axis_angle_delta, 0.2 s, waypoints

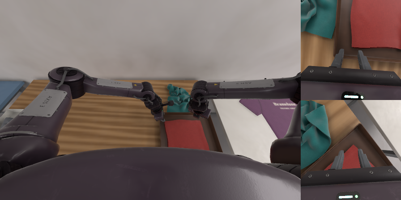R 397 -319 112, 14 -41 -90, -59 -77 26, 37. L 392 -86 84, -1 -36 -93, -100 0 2, 37. Base. Head 0 57. Camera 126 -2 715, 54 0 -84, 0 -100 0

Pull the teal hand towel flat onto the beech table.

right position: 3.7 0.5 0.7; rotation: -0.15 0.27 0.95 9.5
left position: 3.6 0.9 0.2; rotation: -0.99 -0.13 0.00 3.5; gripper: 4.1
base: 0.0 0.0 0.0
